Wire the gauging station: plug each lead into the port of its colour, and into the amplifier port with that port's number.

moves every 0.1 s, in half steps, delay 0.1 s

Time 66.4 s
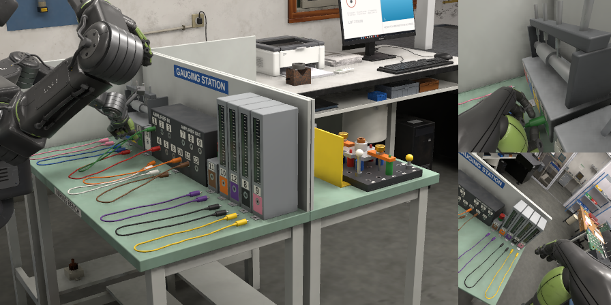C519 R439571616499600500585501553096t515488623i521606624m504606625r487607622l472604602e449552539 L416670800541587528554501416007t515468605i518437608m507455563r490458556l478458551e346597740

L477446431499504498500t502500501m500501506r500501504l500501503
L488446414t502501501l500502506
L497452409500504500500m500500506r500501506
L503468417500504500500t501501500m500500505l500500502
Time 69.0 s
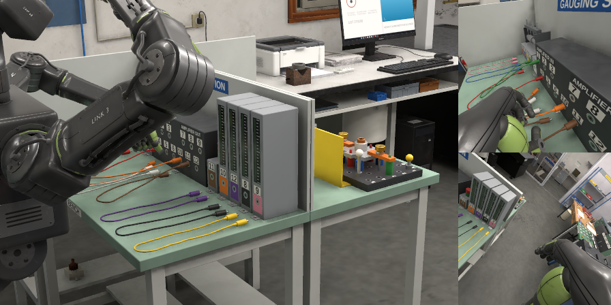C519 R471571562499600500585501553096t515488623i521606624m504606625r487607622l472604602e482552484 L445656720543586526550501413007t517468606i518437608m507457574r490460566l479461559e367589686

B500471500
B500481499
B500491500
hold
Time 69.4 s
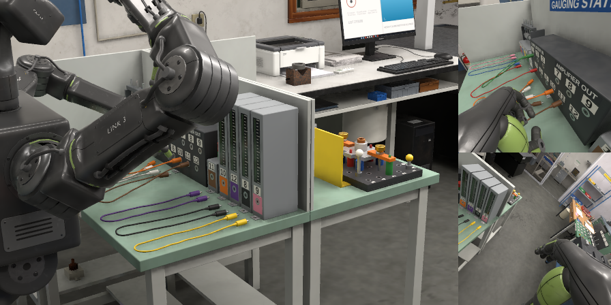C519 R479571548499600501585501553096t515488623i521606624m504606625r487607622l472604602e489552472 L454656706543586526550501413007t517468606i518437608m507457574r490460566l479461559e374589675

hold
hold
hold
L502496495500500500500
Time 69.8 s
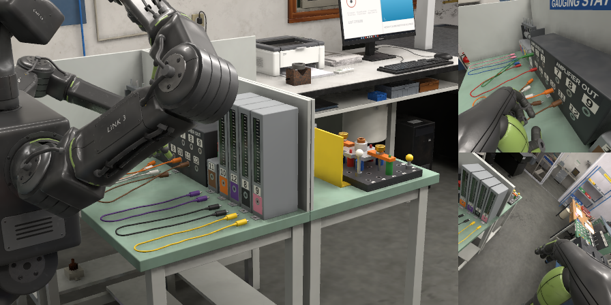C519 R479571549499600500585501553096t515488623i521606624m504606625r487607622l472604602e489552472 L453657707543586525550500413007t517468606i518437608m507457574r490460566l479461559e374589674

hold
hold
hold
L510516481
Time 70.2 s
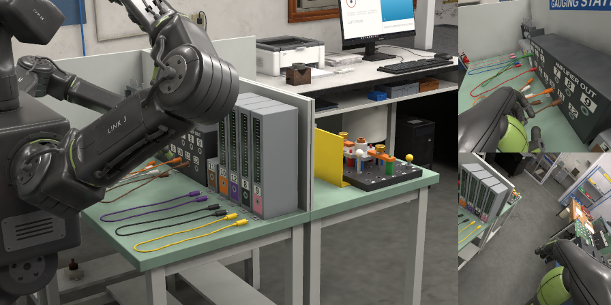C519 R479571548499600500585501553096t515488623i521606624m504606625r487607622l472604602e489552472 L454656706543586525550500413007t517468606i518437608m507457574r490460566l479461559e375589674

L525538457500502500500
L537554442
L538558436500502500500
L533552444
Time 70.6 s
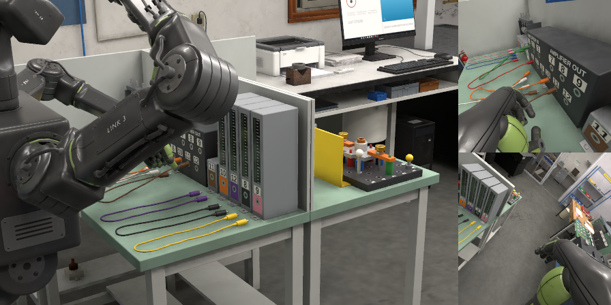C519 R479571548499600500585501553096t515488623i521606624m504606625r487607622l472604602e489552472 L457662701544587525549500413007t517468606i518437608m507457574r490460566l479461559e382592674

L525538457499502498500
L512518476
L502504492500502500500
hold
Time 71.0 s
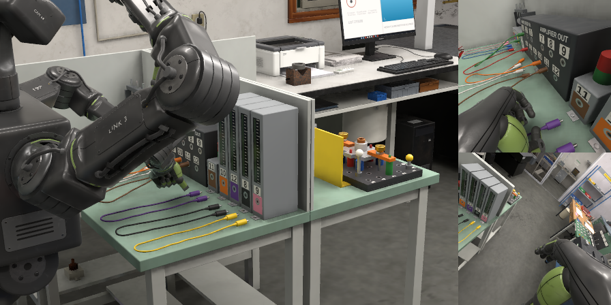C519 R480571548499600500585501553096t515488623i521606624m504606625r487607622l472604602e489552472 L464673690544586524548500412007t517468606i518437608m507457574r490460566l479461559e391596673

hold
hold
hold
hold
L498498501
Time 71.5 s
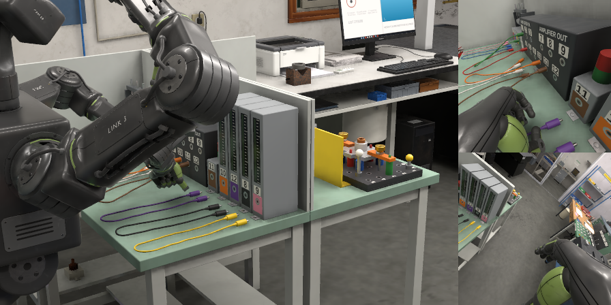C519 R479571548499600500585501553096t515488623i521606624m504606625r487607622l472604602e489552471 L464673690544587524548500412007t517468606i518437608m507457574r490460566l479461559e391596673

hold
hold
hold
L516508509502498499500
L532518517
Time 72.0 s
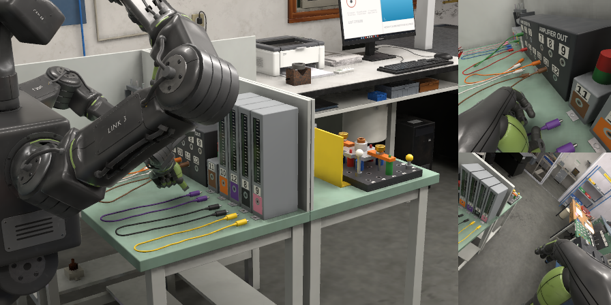C519 R479571548499600500585501553096t515488623i521606624m504606625r487607622l472604602e489552471 L464673690544587524548500412007t517468606i518437608m507457574r490460566l479461559e391596673

L533524514500498500500
L524524510
L512524505
L503522501e513510495
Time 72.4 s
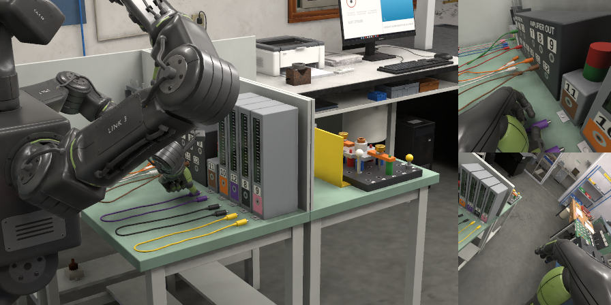C519 R480571548499600500585501553096t515488623i521606624m504606625r487607622l472604602e489552472 L470678694544587525549500413007t517468606i518437608m507457574r490460566l479461559e397600671

L497514499e512502496
Le504500498
L500496500
hold
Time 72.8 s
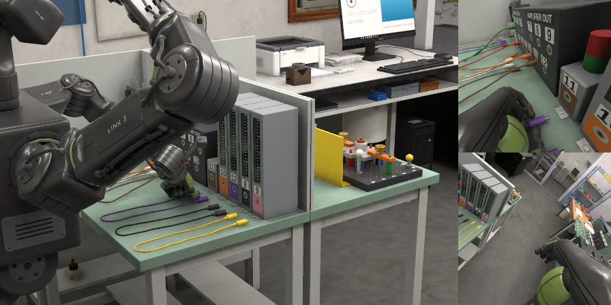C519 R479571548499600500585501553096t515488623i521606624m504606625r487607622l472604602e489552471 L471681694544586525549500413007t517468606i518437608m507457574r490460566l479461559e399601670

hold
hold
hold
Lt500495500i501505500
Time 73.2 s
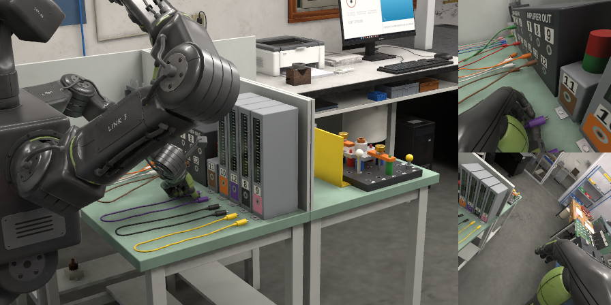C519 R479571548499600500585501553096t515488623i521606624m504606625r487607622l472604602e489552471 L471682694544586525549500413007t517468606i518437608m507457574r490460566l479461559e399601670

L499498498
L499500498i500505500
Lt500501500i500502499
Lt501496497i501506496m500500498r500500498l500500499
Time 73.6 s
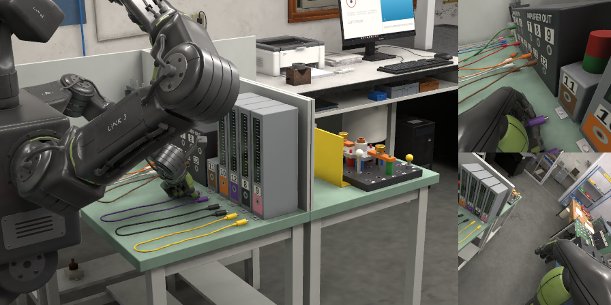C519 R479571548499600500585501553096t515488623i521606624m504606625r487607622l472604602e489552471 L471681694544586525549500413002t517465606i518440609m507457575r490460566l479461559e399601670

Lt501491495i502510494m500500497r500500497l500500497
Lt501488493i502511493m500500497r500500497l501500497
Lt501489494i502511494m500500497r500500497
L497494499t501488494i502512494m500500497r500500497l501499498
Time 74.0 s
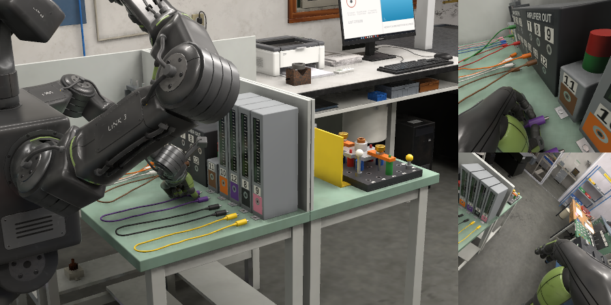C519 R479571548499600500585501553096t515488623i521606624m504606625r487607622l472604602e489552471 L471682694544586525549500413001t518465605i518442607m507457572r490460564l479460557e399601670

L497486499m500500497r500500497l500500498
L496472500t501493496i502508496m500500497r500500497l500500498
L488456504500498500500t501494497i501507497m500500497r500500497l500500498
L477446517498496501500m500500497l500499498
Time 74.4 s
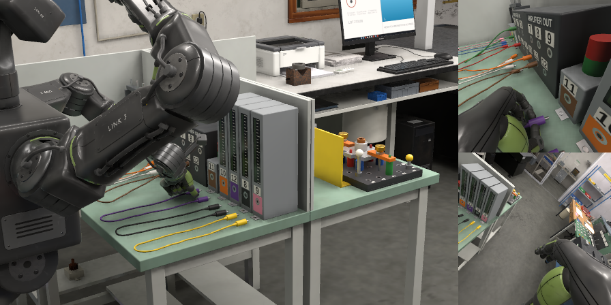C519 R479571548499600500585501553096t515488623i521606624m504606625r487607622l472604602e489552471 L471680694544586525549500413001t517465606i518442608m507457568r490460561l479460555e398599670

L461450546499496503500m500500497r500499498l500499498
L453464568499496503500l500499498
L454482579497496504500m500499498r499499499
L470498571t501493496r499499499l500499499
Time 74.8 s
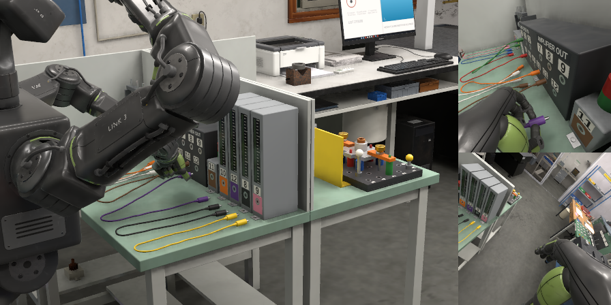C519 R479571548499600500585501553096t515488623i521606624m504606625r487607622l472604602e489552471 L463670703542587525551500414001t518465606i518442608m507457564r491459558l479459552e389594673

L500512550499498503500i502507496m500499499
L521518527t501492496i502508496r500499499
L521510509500498500500t501491496i502509495r500498499
Lt501490495i501510494
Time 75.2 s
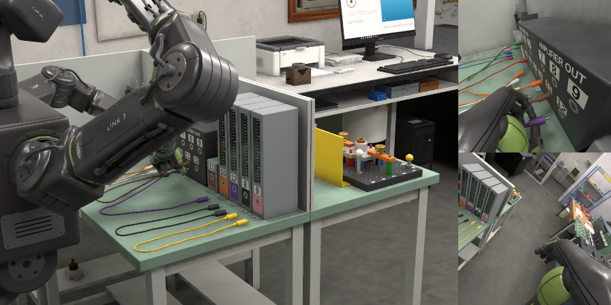C519 R479571548499600500585501553096t515488623i521606624m504606625r487607622l472604602e489552471 L462672715540588524553500415002t518465606i519442608m507455563r490458556l478458551e389596673

hold
Lt501489494i502511494
hold
hold
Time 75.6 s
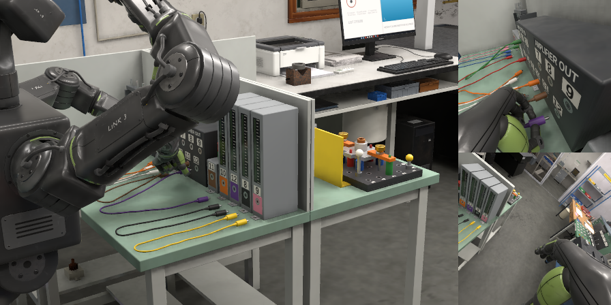C519 R479571548499600500585501553096t515488623i521606624m504606625r487607622l472604602e489552471 L463672715540588525553500415002t518465606i518442608m507455563r490457556l478458551e390596673

L506496503502500499500
L515496510504498498500
L517496511504496498500
L515496508
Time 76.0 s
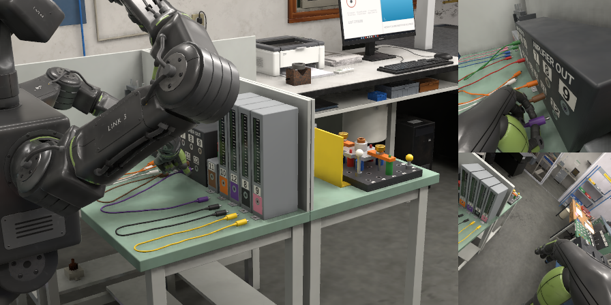C519 R479571548499600500585501553096t515488623i521606624m504606625r487607622l472604602e489552471 L465672716540588526554500416002t517465606i519442608m507455563r490457556l478458551e392597672

L512496505501500497500
L509498504
L508496502t502488494i501512493
Lt503487494i502513493
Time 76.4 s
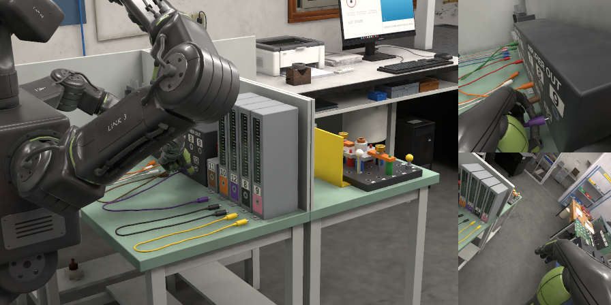C519 R479571548499600500585501553096t515488623i521606624m504606625r487607622l472604602e489552471 L467672718541587527555500416002t517465606i519442608m507455563r490457556l478458551e394598672

hold
Lt503487493
hold
L504496498t503485492i503514492
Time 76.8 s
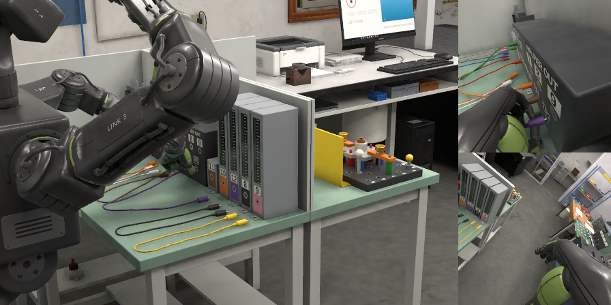C519 R479571548499600500585501553096t515488623i521606624m504606625r487607622l472604602e489552471 L468672718541587527555500416001t517465606i518442608m507455563r490457556l478458551e394598672

L506496499t504481489i504518489
L511496499i504518488
L513496500t504480488
L516494500i504519487
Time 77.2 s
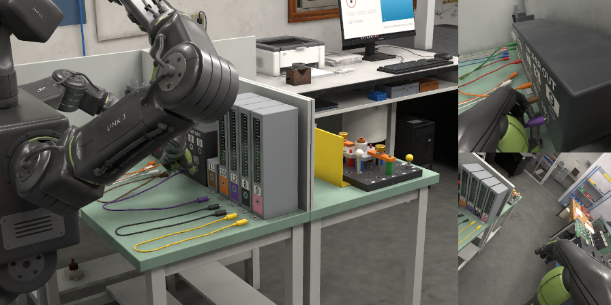C519 R479571548499600500585501553096t515488623i521606624m504606625r487607622l472604602e489552471 L468672718541587527555500416001t517464606i518442608m507455563r490457556l478458551e395598671

L517494502
L515494503
L517494502
L521494505
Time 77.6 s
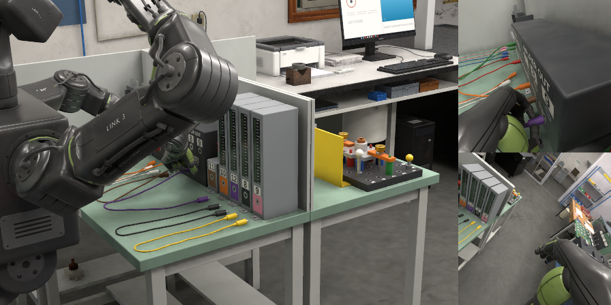C519 R479571548499600500585501553096t515488623i521606624m504606625r487607622l472604602e489552471 L469672719541587527555500417001t517464606i518442608m507455563r490457556l478458551e397598671

hold
hold
hold
L508496502500502500500t502489495i502512494
L500496500500500500500t500499500i500502500
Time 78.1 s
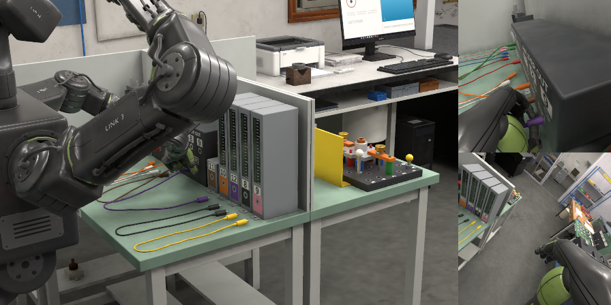C519 R479571548499600500585501553096t515488623i521606624m504606625r487607622l472604602e489552471 L469672719541587527555500417001t516464605i518441608m507455563r490457556l478458551e397598671

L500498500t500502500i500498500
L499496498t500504501i500496500
L488486490
Re500502500 L478474480500502500500t500502500e474476507
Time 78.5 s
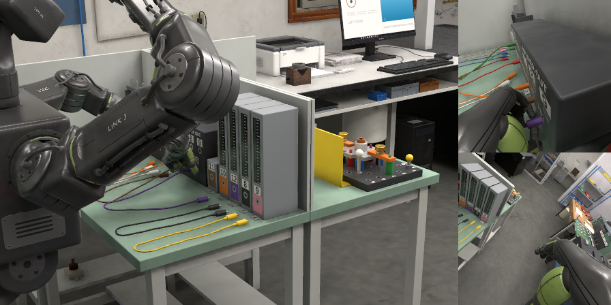C519 R480571548499600500585501553096t515488623i521606624m504606625r487607622l472604602e489552471 L470672719541587527555500417004t515466606i518439609m507455563r490457556l478458551e397598671

L477470458500504500500t501500499m500500502r500501501l500501501
L487476437500506500500t501500500m500501506r500501502
L505490420500506500500t502500500i500500499r500502506l501502505
L521502412500508500500m499500506r500501504l500501503
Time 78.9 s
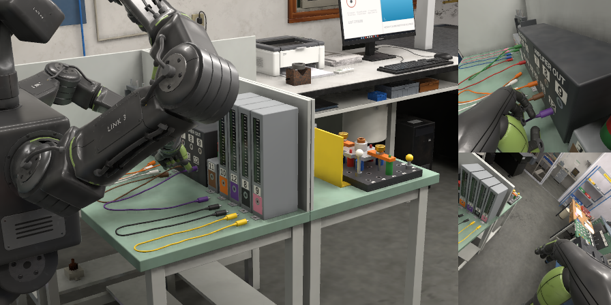C519 R479571548499600500585501553096t515488623i521606624m504606625r487607622l472604602e489552471 L466667709542587526553500415006t516468606i518438609m507456567r490458557l478459552e391593673

L528508408500508500500t501501500m499500506r500501507l501501506
L526512409500508500500
L523512408500508500500m500500502r500501503l501501504
Re500502500 L525512407501508497500m500500501r500500501e548504483
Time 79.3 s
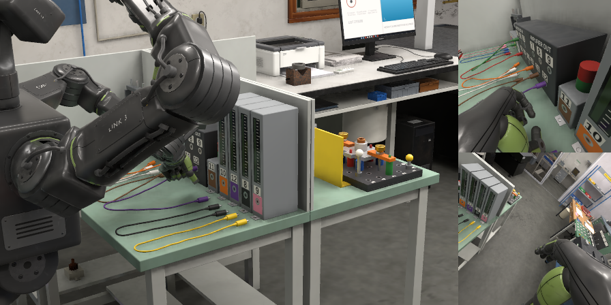C519 R480571548499600500585501553096t515488623i521606624m504606625r487607622l472604602e489552471 L471669689543587524548501412007t517469606i518437608m506457573r490460565l479461558e396594671

L526512409501506497500r500500501
L524512414500506500500
L518510432500506500500
L510506451
